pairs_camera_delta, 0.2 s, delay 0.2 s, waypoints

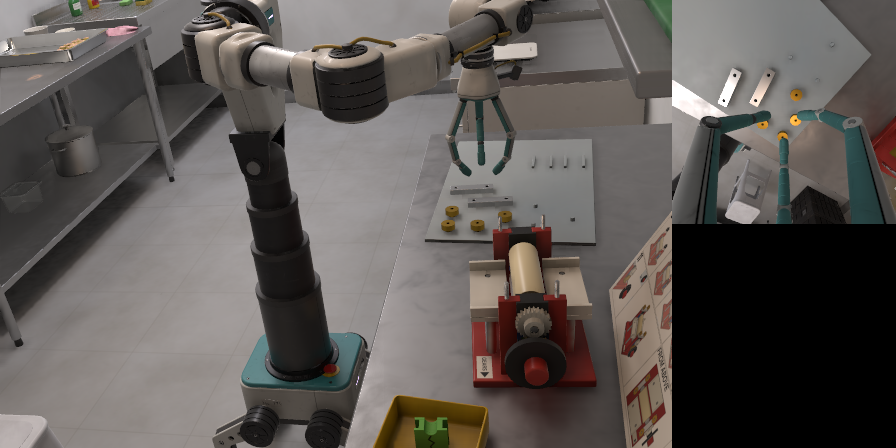R 284 -112 1436, 13 88 45, -15 47 -87, 47, tips 0 -30 200, 26 15 199, -26 15 199. Base. Camera 727, -13 -88 -46

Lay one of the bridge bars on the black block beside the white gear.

position x=+3 y=+1 z=+116 rotation rx=+0.0 ry=-1.2 rz=-1.0 grip=+1 thumb thumb_x=+0 thumb_y=+0 thumb_z=+0 index index_x=-1 index_y=+0 index_z=+0 middle middle_x=+1 middle_y=+0 middle_z=+0 | base forward=+0 left=+0 turn_left=+0.0
